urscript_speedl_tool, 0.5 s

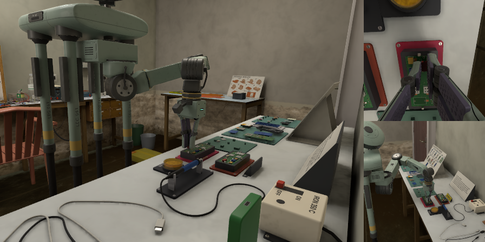R 34 237 771, 0 100 1, -78 -1 63, 8. Base. Camera 289, 1 21 98, 100 -3 0

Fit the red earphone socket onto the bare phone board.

speedl(in_tool([0.007, 0.000, 0.004, -0.01, -0.01, -0.06]), a=5)
rq_move(242)
set_base([0.000, 0.000, 0.000])
